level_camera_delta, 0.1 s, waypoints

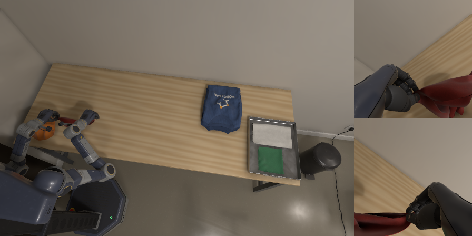R -567 1234 581, 6 96 27, 21 -27 94, 0, tips 14 39 125, 21 51 126, 3 48 126, -13 47 121, -28 49 109. L -807 1239 582, 5 97 26, -14 26 -95, 0, tips 16 -43 124, 21 -58 124, 4 -51 126, -13 -50 122, -28 -51 109. Base. Camera 1460, -1 91 42, 100 1 0

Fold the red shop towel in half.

R518444504508504498501t502515495i499492496m501496498r500500500l500500500 L505444522510502498500t500491497i500502499m500504498r500500500l500499500 B500500500
